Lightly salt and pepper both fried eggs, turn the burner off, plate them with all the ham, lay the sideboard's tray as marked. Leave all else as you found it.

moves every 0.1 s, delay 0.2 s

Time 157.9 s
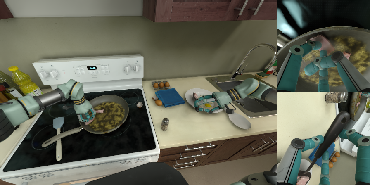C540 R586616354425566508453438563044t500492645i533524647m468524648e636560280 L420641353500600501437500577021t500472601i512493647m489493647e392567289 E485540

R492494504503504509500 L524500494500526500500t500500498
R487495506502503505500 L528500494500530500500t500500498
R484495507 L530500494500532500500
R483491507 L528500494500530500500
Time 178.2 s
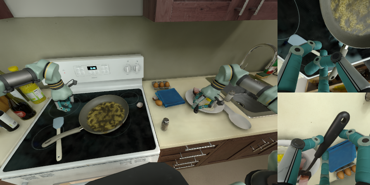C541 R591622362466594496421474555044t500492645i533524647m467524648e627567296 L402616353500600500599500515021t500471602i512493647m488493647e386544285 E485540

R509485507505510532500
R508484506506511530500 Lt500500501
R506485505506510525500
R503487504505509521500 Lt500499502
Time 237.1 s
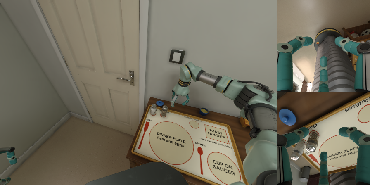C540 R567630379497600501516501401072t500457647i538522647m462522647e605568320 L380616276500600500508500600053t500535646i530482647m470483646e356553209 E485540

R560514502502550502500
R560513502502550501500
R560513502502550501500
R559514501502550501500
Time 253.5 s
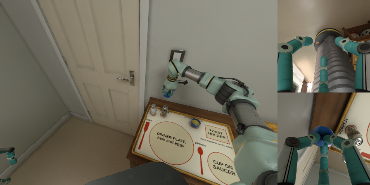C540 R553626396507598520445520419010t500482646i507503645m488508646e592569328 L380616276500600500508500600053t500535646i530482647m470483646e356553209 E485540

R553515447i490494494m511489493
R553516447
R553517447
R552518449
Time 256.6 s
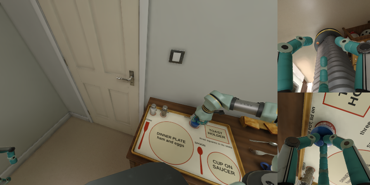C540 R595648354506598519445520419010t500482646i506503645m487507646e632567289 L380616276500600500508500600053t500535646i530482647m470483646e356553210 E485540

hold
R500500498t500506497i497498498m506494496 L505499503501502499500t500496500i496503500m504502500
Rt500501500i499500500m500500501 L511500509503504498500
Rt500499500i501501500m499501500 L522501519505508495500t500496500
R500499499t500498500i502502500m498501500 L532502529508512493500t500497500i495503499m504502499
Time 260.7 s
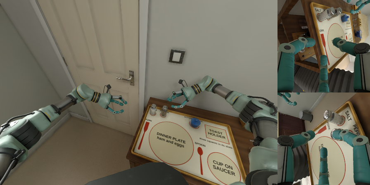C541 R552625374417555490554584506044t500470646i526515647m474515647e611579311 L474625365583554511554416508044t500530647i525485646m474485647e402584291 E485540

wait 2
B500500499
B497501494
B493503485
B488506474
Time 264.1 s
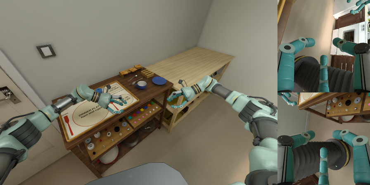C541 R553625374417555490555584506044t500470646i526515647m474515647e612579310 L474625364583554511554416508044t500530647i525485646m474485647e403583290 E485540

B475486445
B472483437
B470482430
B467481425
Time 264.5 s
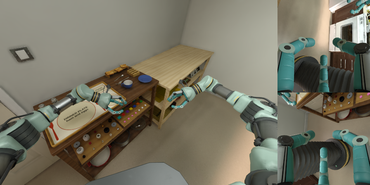C541 R553625374417555490554584506044t500470646i526515647m474515647e612579310 L474625364583554511554416508044t500530647i525485646m474485647e402583290 E485540

B465481420
B463480417
B462479414
B461478413
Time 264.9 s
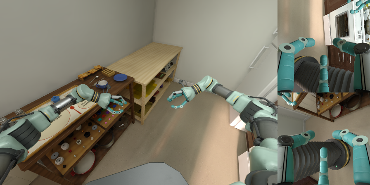C541 R552625374417555490554584506044t500470646i526515647m474515647e612579309 L474625364583554511554416508044t500530647i525485646m474485647e402583290 E485540

B461478413
B462479415
B464480418
B466481422
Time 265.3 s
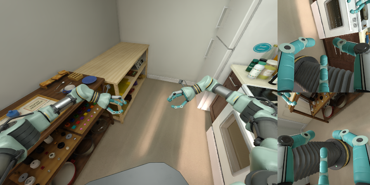C541 R552625374417555490554584506044t500470646i526515647m474515647e611579310 L474625364583554511554416508044t500530647i525485646m474485647e401583291 E485540

B467482427
B470483432
B473484439
B478486447
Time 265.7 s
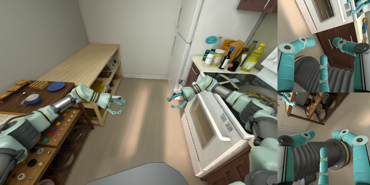C541 R552625374417555490554584506044t500470646i526515647m474515647e611579310 L473625364583554511554416508044t500530647i525485646m474485647e401583291 E485540

B481489457
B485491466
B489493476
B494496485
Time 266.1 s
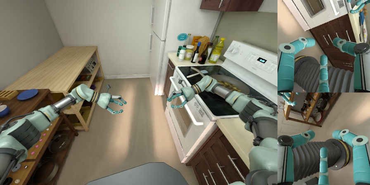C540 R552625375417555490554584506044t500470646i526515647m474515647e610579311 L473625365583555511554416508044t500530647i525485646m474485647e400584292 E485540

B498498493
B500497492
B501492485
B501486474
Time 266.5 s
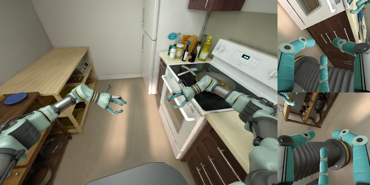C540 R552625375417555490554584506044t500470646i526515647m474515647e610579312 L473625365583554511554416508044t500530647i525485646m474485647e401584292 E485540

B500480463
B499476453
B499471445
B499467438
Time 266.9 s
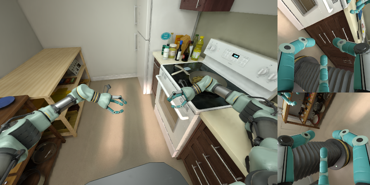C541 R553625374417555490555583506044t500470646i526515647m474515647e613579311 L475625365583554511553416508044t500530647i525485646m474485647e404583291 E485540

B499464431
B499462424
B499459419
B498457416
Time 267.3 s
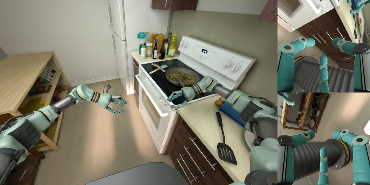C541 R553625374417555490554584506044t500470646i526515647m474515647e612579310 L474625364583554511554416508044t500530647i525485646m474485647e402583291 E485540

B498455415
B498455413
B498455413
B497456415
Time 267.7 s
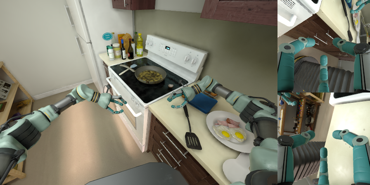C541 R553625374417555490554584506044t500470646i526515647m474515647e612579310 L474625364583554511554416508044t500530647i525485646m474485647e402583290 E485540

B498458418
B498460422
B499462427
B499465433
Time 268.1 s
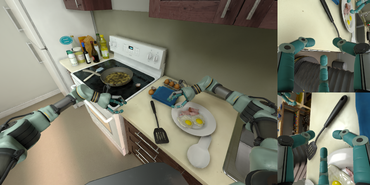C541 R552625374417555490554584506044t500470646i526515647m474515647e611579310 L474625364583554511554416508044t500530647i525485646m474485647e401583290 E485540

B499470440
B499474448
B500478458
B500483468
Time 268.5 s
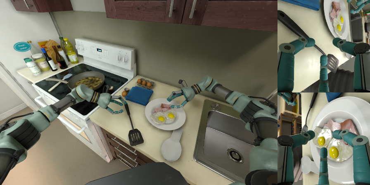C541 R552625374417555490554584506044t500470646i526515647m474515647e611579310 L473625364583554511554416508044t500530647i525485646m474485647e400583290 E485540

B500488477
B500494487
hold
hold
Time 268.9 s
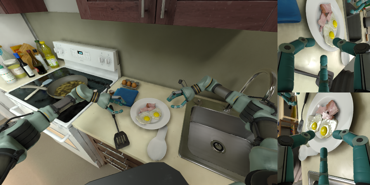C541 R551625374417555490554584506044t500470646i526515647m474515647e610579310 L473625364583554511554416508044t500530647i525485646m474485647e400583291 E485540

hold
hold
hold
hold
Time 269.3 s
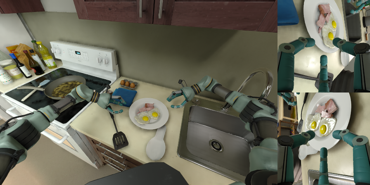C541 R552625374417555490554584506044t500470646i526515647m474515647e611579311 L473625364583554511554416508044t500530647i525485646m474485647e401584291 E485540

hold
hold
hold
hold
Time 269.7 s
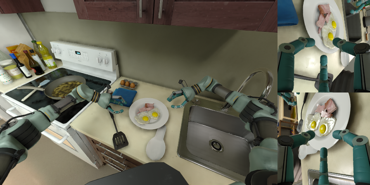C541 R552625374417555490554584506044t500470646i526515647m474515647e611579311 L474625365583554511554416508044t500530647i525485646m474485647e401583291 E485540

hold
hold
R501501498 L503501497
R502504497500499500500 L507504496
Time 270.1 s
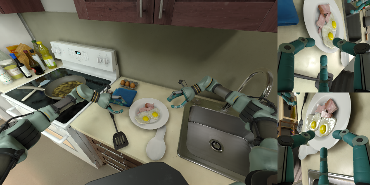C541 R552625374417555490554584506044t500470646i526515647m474515647e612579311 L474625365583554511554416508044t500530647i525485646m474485647e402583291 E485540

R503512496 L512513495
R502521496500498500500 L515521495
R499529496 L514530496
R496534497 L513534497
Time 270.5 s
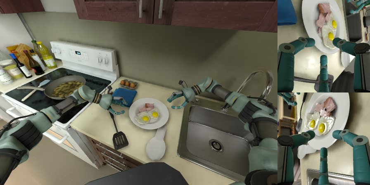C541 R553627374417555490554584507044t500470646i526515647m474515647e611580311 L476627364583554511554416508044t500530647i525485646m474485647e402585291 E485540

R492531497 L511531499
R489525496 L511525499501500500500
R486515496 L513516500
R484508496 L515509500
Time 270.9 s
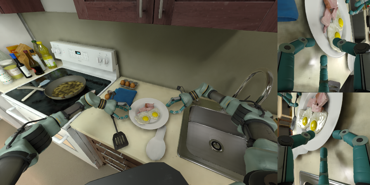C541 R552639373417554488554584507044t500470646i526515647m474515647e607585312 L481638364583554511554416508044t500530647i525485646m474485647e408591291 E485540

R483503496 L516504500
R483501496 L515501500
R486500496 L512500499
R490499497 L508499499
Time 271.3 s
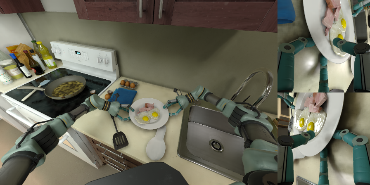C541 R547642373417555488554584507044t500470646i526515647m474515647e605588312 L486642364583554511554416507044t500530647i525485646m474485647e412593292 E485540

hold
R497498498
hold
hold
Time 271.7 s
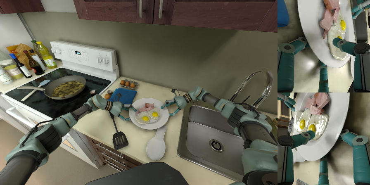C541 R544643372417555489554584507044t500470646i526515647m474515647e605588312 L489643365583554511554416507044t500530647i525485646m474485647e415594293 E485540

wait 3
L500498498
hold
hold
Lt500488502
Lt500485500
Lt500483499
Lt500480494
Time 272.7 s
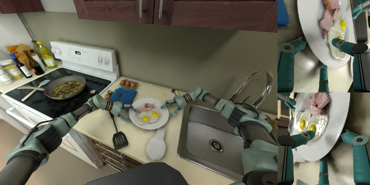C541 R544643372417555489554584507044t500470646i526515647m474515647e605588312 L489643365583554511554416507042t500528648i525485646m474485647e415594293 E485540

hold
hold
hold
Lt500495498
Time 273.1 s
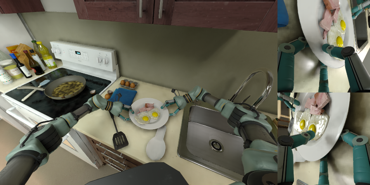C541 R544643372417555489554584507044t500470646i526515647m474515647e605588312 L489642365583554511554416507026t500503644i525485646m474485647e415594293 E485540

Lt500495498
Lt500495498
Lt500496499
L499499498t500497499
Lt500499500
Lt500500499
Rt500510503 Lt500501499
Rt500514501 Lt500502499
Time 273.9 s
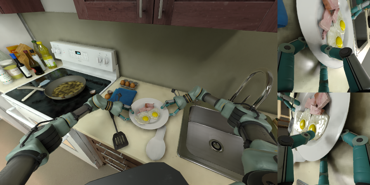C541 R544643372417555489554584507044t500470646i526515647m474515647e605588312 L489642365583554511554416507024t500501644i525485646m474485647e415594293 E485540

Rt500516499 Lt500501499
Rt500520494
Rt500516495 Lt500499500
Lt500497501
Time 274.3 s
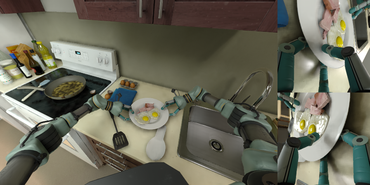C541 R544643372417555489554584507035t500483648i526515647m474515647e605588312 L489642365583554511554416507026t500503643i525485646m474485647e415594293 E485540

Lt500496501
Rt500505497 Lt500496501
Rt500506497 Lt500496500
Lt500497498
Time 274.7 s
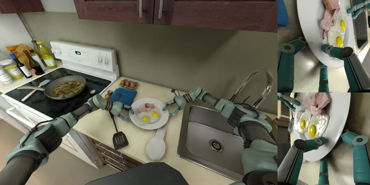C541 R544642372417555489554584507026t500497644i526515647m474515647e605588312 L489642365583554511554416507025t500502644i525485646m474485647e415594293 E485540

hold
Rt500503499
Rt500502499
Rt500501500
Rt500500499
R500499498t500500499 L499499498
R500498498t500500499 L499498498
R499495498 L499495498
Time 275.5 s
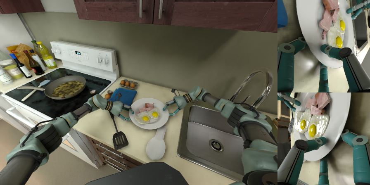C541 R544642372417555489554584507026t500497644i526515647m474515647e605588312 L489642365583554511554416507024t500501644i526485646m474485647e415594294 E485540

R499491498 L499492498
R498486498t500502499 L499486498
R497481498t500502499 L498481497
R494477496 L494477495
R489476494 L489477492500499500500
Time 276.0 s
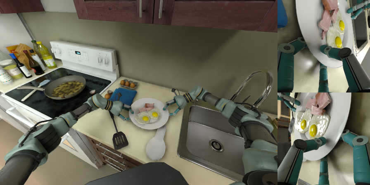C541 R544641372417555488554584507026t500498643i526516647m474516647e606588312 L489641365583554511554416507025t500500643i526484647m474484647e414593293 E485540

R483478491500499500500 L483479489
R477481489500498500500 L477481486500498500500
R471486487 L471486483
R466491486500498500500 L466490481500498500500
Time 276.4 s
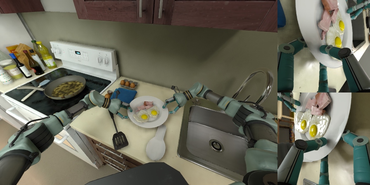C541 R542635371417555489554584507026t500499642i526517647m474517647e608585311 L487635363583555512554416508027t500499643i526483647m474483647e408590292 E485540

R463494484500498500500 L463494479500498500500
R461495483500497500500 L462495478500498500500
R461495483501497500500 L462495478500498500500
R461496483501497500500 L461495478500498500500
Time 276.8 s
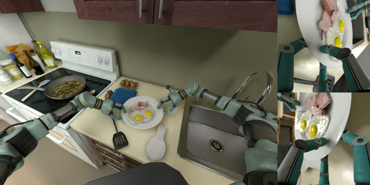C541 R531632367417555486554584508026t500500642i526517647m474517647e608585311 L476631358583555514554416509027t500499643i526483647m474483647e397589286 E485540

R461496483 L461495478500498499500
R461496483500498501500 L461496478500498499500
R460496483500497501500 L462496478500497500500
R460496484 L462496478
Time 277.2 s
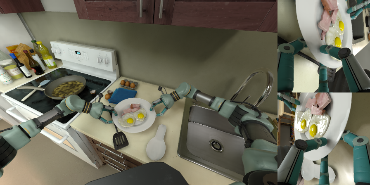C541 R518631362418555484554584511026t500500642i526517647m474517647e605587312 L464630351582555516554416510027t500499643i526483647m474483647e387588277 E485540

R460495484500497500500 L462495478500497500500
R461495484 L462496478
R461495483500498500500 L462496478500498500500
R461496483500498500500 L462496478500498500500
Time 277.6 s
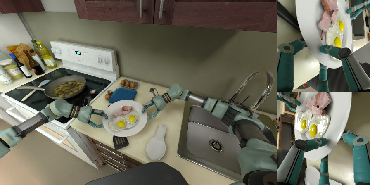C541 R505631357418554481553584512026t500500642i526517647m474517647e601590315 L451630344582555519553416512027t500499643i526483647m474483647e378587267 E485540

R461496483500497500500 L462495478500498500500
R461496484 L462496478500498500500
R462496484500497500500 L463496478500498500500
R461496484 L463496479500497500500
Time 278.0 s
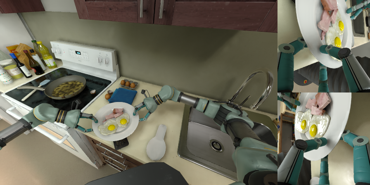C541 R492630352419554479553584513026t500500642i526517647m474517647e594592318 L438629338581555521553416514027t500499643i526483647m474483647e371585258 E485540

R462496483500497500500 L463496479
R462496483 L463495479500497500500
R462496484501498500500 L463496479
R462496484501498500500 L463496479500497500500
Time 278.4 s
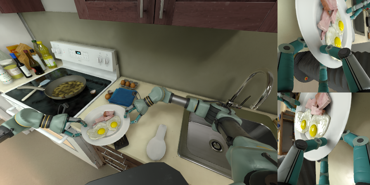C541 R479629347420554476552584515026t500500642i526517647m474517647e586594322 L426629331581554523552416515027t500499643i526483647m474483647e366583248 E485540

R462496484501497500500 L463496479
R462496484 L463495478500498500500
R462496484500498500500 L464495478500498500500
R462496484500498500500 L464495479500497500500
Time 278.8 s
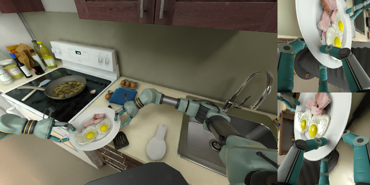C541 R468629342420555475552584517026t500500642i526517647m474517647e577595325 L415628325580554525552416517027t500499643i526483647m474483647e363581240 E485540

R465496485500498500500 L466496480
R467496486500498500500 L469496482500498501500
R473497488500498500500 L474496484
R478497490 L479496487500498500500
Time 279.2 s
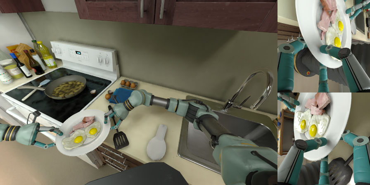C541 R453628336421555472552584518026t500500642i526517647m474517647e566596327 L401627318579554528551416518027t500499643i526483647m474483647e361578232 E485540

R486497493 L486496490
R491497495 L491497493
hold
hold
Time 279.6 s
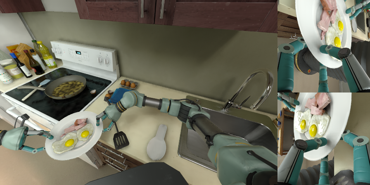C540 R445628333422555471552584519026t500500642i526517647m474517647e558596328 L393627314579554529551416519027t500499643i526483647m474483647e360576229 E485540

hold
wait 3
R503497498 L503497499
R504497499
R504497499 L504497500
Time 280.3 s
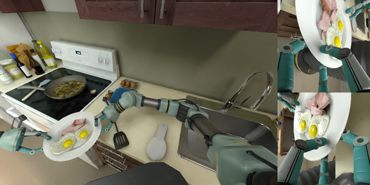C541 R443628333422555471552584519026t500500642i526517647m474517647e557596328 L391627313579554530550416519027t500499643i526483647m474483647e360576228 E485540

Le500497506
L502497499
hold
hold
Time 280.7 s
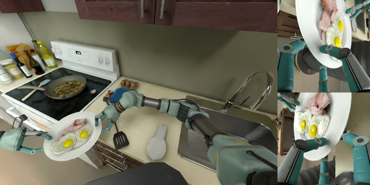C540 R444628333422555471552584519026t500500642i526517647m474517647e558596328 L392627313579554530550416519027t500499643i526483647m474482647e360576228 E485540

B500501501
B501504506
B502511516
R500498499500499500500 B503520528
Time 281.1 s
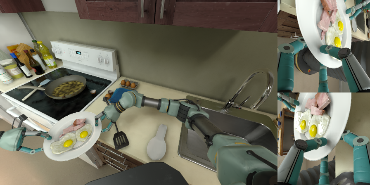C541 R444628333422555471551584519026t500500642i526517647m474517647e558596328 L392627313579554530551416519027t500499643i526483647m474483647e359575228 E485540

R498498498 B503528540
B504535550
B505541560
B506547567
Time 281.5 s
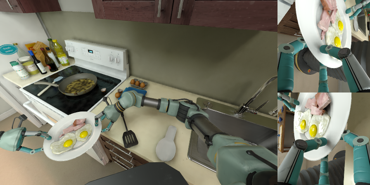C541 R443628332422554470551584519026t500500642i526517647m474517647e559596327 L391626313578554530551416520027t500499643i526483647m474483647e359575230 E485540

B505552574
B505555579
B505558583
B506559585
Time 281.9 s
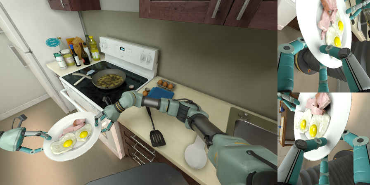C541 R443628332422555470551584519026t500500642i526517647m474517647e562596326 L391627312579554530551416520027t500499643i526483647m474483647e362574232 E485540

B505559585
B505558583
B505556579
B506552575
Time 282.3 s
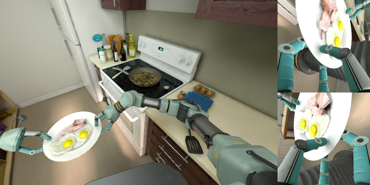C541 R444628332422555470551584519026t500500642i526517647m474517647e564596326 L392627312579554530550416519027t500499643i526483647m474483647e363574232 E485540

B505547569
B505542561
B504536551
B504529541
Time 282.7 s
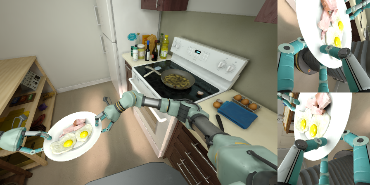C541 R444628332422555470551584519026t500500642i526517647m474517647e559596328 L392627313579554530550416519027t500499643i526483647m474483647e361574228 E485540

B503521531
L504497499500500501500 B502513519
L504497500 B501505509
B504503507
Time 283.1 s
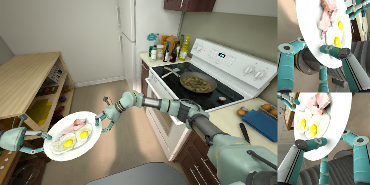C540 R445628333422555470552583519026t500500642i526517647m474517647e561596328 L393627313579554530550416519027t500499643i526483647m474483647e362574230 E485540

B510505515
B517511528
B523516540
B529521550
